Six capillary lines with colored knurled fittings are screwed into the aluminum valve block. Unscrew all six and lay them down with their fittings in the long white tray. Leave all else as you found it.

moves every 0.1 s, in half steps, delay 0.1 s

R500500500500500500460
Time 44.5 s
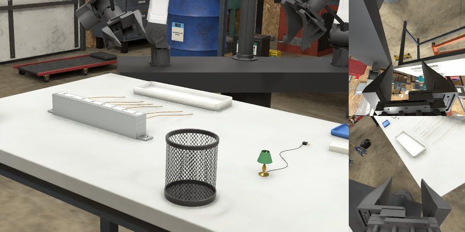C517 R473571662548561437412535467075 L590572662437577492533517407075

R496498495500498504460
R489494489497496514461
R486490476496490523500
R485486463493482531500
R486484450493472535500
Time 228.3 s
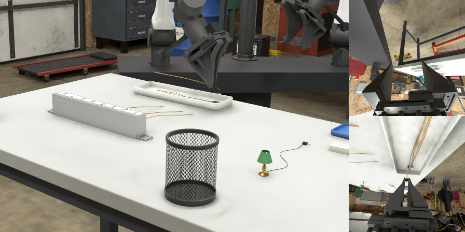C517 R527585587554572457558505581008 L590572662437577492533517407075

R498542494495502489500
R497540499
R499540503502502495500
R500534504
R500526504
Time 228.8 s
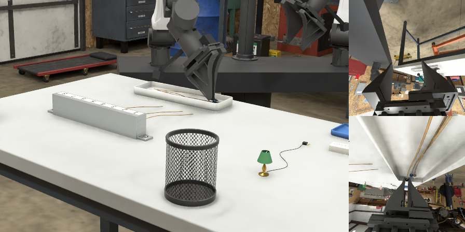C517 R527591585557567453560505580008 L590572662437577492533517407075

hold
hold
hold
hold
hold
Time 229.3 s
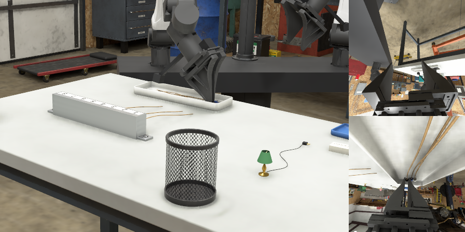C517 R527592586557567453560505580008 L590572662437577492533517407075

hold
hold
hold
hold
hold
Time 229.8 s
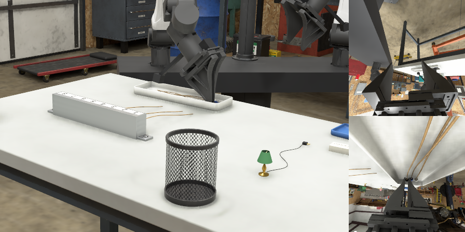C517 R527592586557567453560505580008 L590572662437577492533517407075

hold
hold
R499512503502500499510
R499512503502500499507
hold
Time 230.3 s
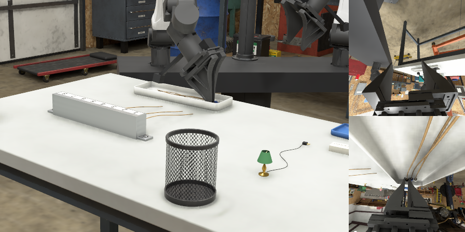C517 R527593586557567453560505580017 L590572662437577492533517407075

R499494498499500498500
R500464494497500497500
R497436493
R492408490495502498500
R475384480493510492500
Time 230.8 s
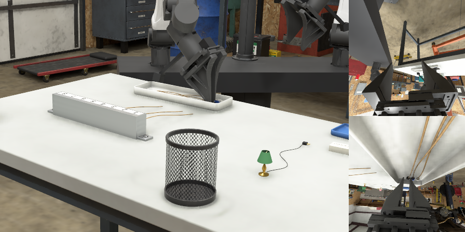C517 R527589586557568454560503580015 L590572662437577492533517407075

R453370469493522483507
R435386466494534474500
R427420475497542467500
R430452481498548464500
R430466481498552464500
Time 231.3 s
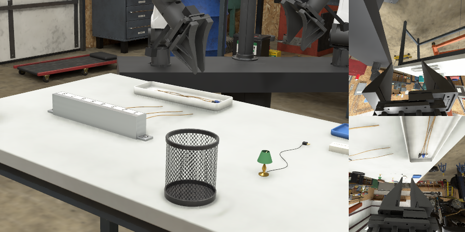C517 R516570581556559441575495566022 L590572662437577492533517407075

R431474478498552462500
R431476474498554462500
R430488472498554462500
R429504473500554463500
R429512473500552463500
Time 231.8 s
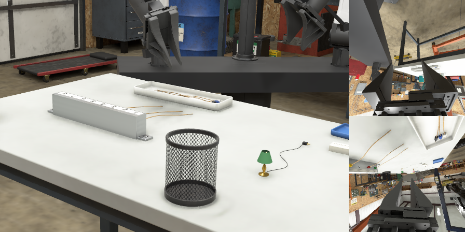C517 R502568575543546422590472534022 L590572662437577492533517407075

R428516471502554462500
R429522468502554462500
R425530470504554462500
R424530466502552462500
R423522458498552462500
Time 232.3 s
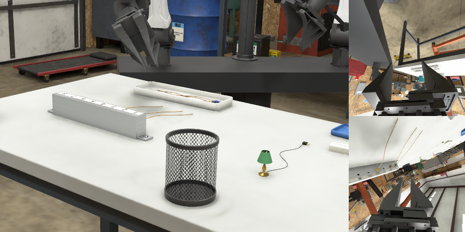C517 R488569569522536410586448500022 L590572662437577492533517407075

R426518455495548465500
R433520456496546469500
R438524458497540471500
R442524459497536476500
R450528457495532478500
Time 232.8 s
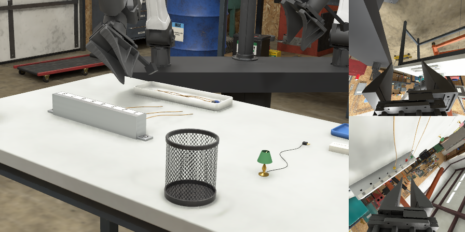C517 R474574561500533406567430476022 L590572662437577492533517407075

R463532457497526482500
R475536459498520486500
R481536464498514490500
R487532473
R492526481498506496500
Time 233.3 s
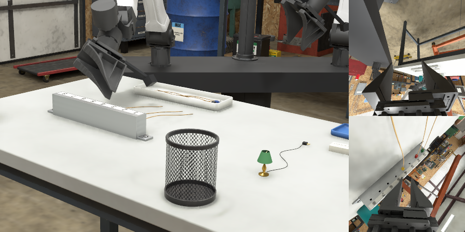C517 R469581554490533406555423467022 L590572662437577492533517407075

R497516486
hold
hold
hold
R504504488
R507508484
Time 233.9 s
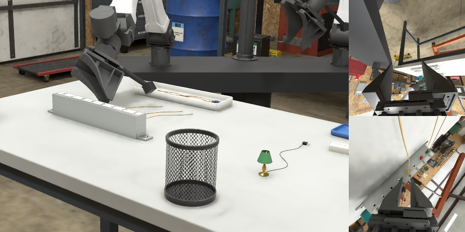C517 R468583552488533406554423466022 L590572662437577492533517407075

R511516480
R515518479
R514520477
R513516480497500499500
R510512481
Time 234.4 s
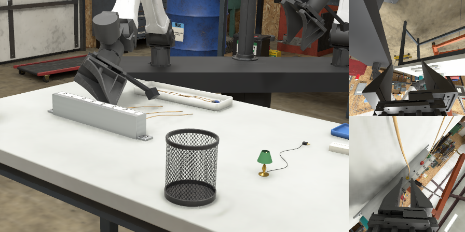C517 R471587549488533406553423466022 L590572662437577492533517407075

R507510486
hold
hold
R503500490
R503500490497500499478
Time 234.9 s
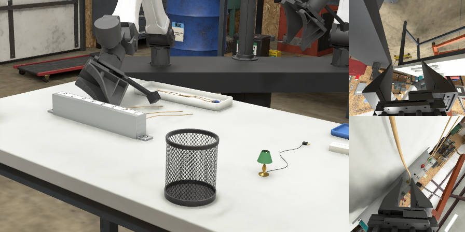C517 R471588549489533406553422466022 L590572662437577492533517407075

hold
hold
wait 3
R500490494513502523500
R497480493529504544500
R498496494551506568500
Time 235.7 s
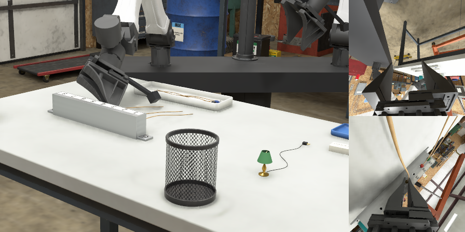C517 R471587548487535407557426464007 L590572662437577492533517407075

R497514499563506582500
R499514503571506590500
R500512504569506591500
R501512508562504578500
R504512509551504561500
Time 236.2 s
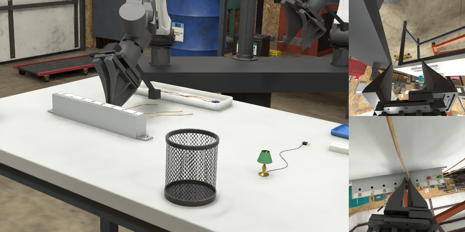C517 R471589548455556430580490441007 L590572662437577492533517407075

R505510507533502538500
R505510507
hold
hold
hold
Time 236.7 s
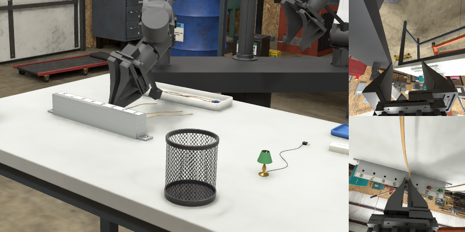C517 R470589548443555439579516440008 L590572662437577492533517407075

hold
hold
R503498507500500496512
R500486506492500486500
R502482504483500474500
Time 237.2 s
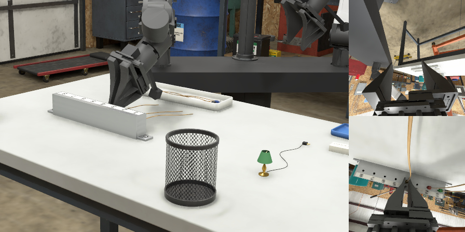C517 R470589548444556439579514440019 L590572662437577492533517407075

R503478501471498466500
R497472497461500457500
R493470499454498452500
R495470498449498443500
R500472500447496437500
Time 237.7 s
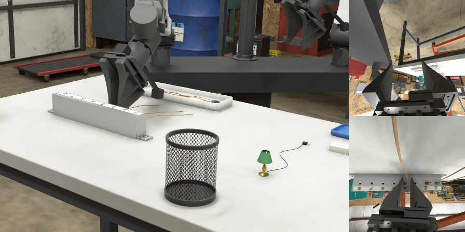C517 R471589549461556427579480442020 L590572662437577492533517407075

R503476501445494434500
R503484503445494434500
R502504504454496441500
R502514504469498454500
R500492494486500486500
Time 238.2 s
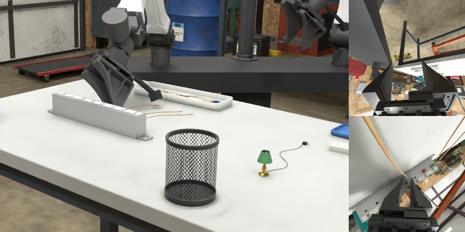C517 R472589549486539409559430460020 L590572662437577492533517407075

R497478488505502517480
R493500492535504550500
R495518493560506575500
R496514495574508593500
R494510496574508597500
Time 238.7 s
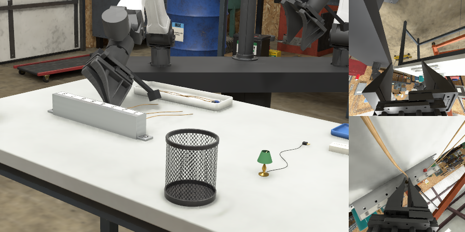C517 R471589548473550418573454449008 L590572662437577492533517407075

R496510500565506586500
R496508502550504566500
R500508500531502539500
R504506498516500519500
hold
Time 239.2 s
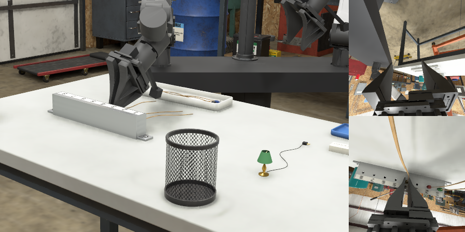C517 R470589549443557440579516440008 L590572662437577492533517407075

hold
hold
hold
hold
hold
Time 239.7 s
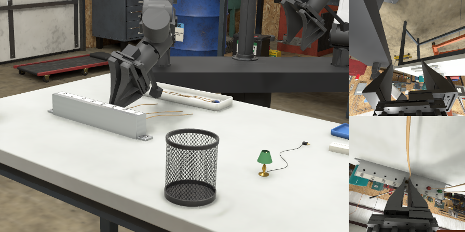C517 R471589549443557441579517441008 L590572662437577492533517407075

hold
hold
hold
hold
R499492498493502494512
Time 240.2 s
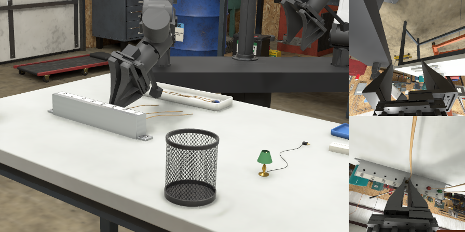C517 R471589549443557441579517441008 L590572662437577492533517407075

R497480499483500485500
R504478498474498474500
R502478504469498467500
R497474499462498459500
R497470497456498451500
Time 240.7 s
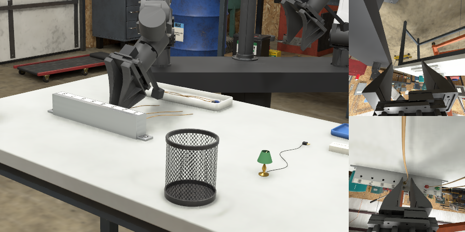C517 R471590549452558434580499440020 L590572662437577492533517407075

R497470497449498443500
R499472498446496436500
R502478499444494432500
R501484502445494434500
R502504506455496443500
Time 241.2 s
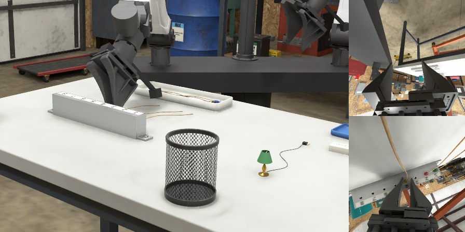C517 R471588548478546414569446452020 L590572662437577492533517407075

R500516506470498458500
R497494497486500486500
R496478491508502519480
R491496493539504553500
R494512496566506583500
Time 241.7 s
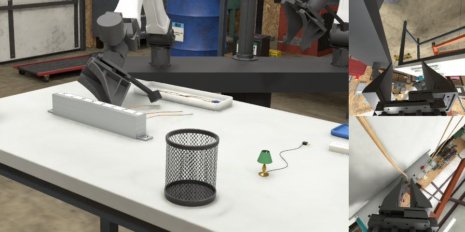C517 R472588548485539409561431461008 L590572662437577492533517407075

R494510496580508601500
R494502496580508606500
R495500498562506585500
R497496499540504555512
R504488498513502521500
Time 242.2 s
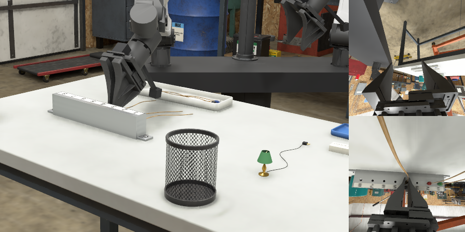C517 R470589549447557437580508440008 L590572662437577492533517407075

R506478498491500495500
R506480498479498480500
R505480502472498468500
R502478504464498459500
R498474501456498451500
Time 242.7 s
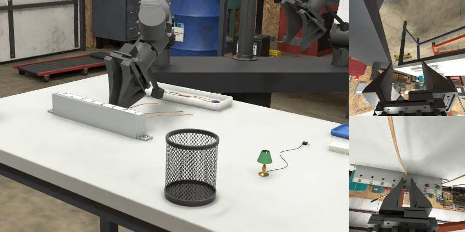C517 R471589549452557434580499440020 L590572662437577492533517407075

R496472500449496443500
R497474499447496437500
R499478498445494434500
R502486499447494433500
R501504502455496443500
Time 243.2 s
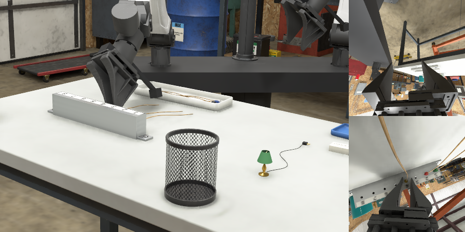C517 R471588548477547415569446452020 L590572662437577492533517407075

R502516506469498456500
R498496496486500486500
R498482490508502519480
R491502493539504553500
R492518497566506583500
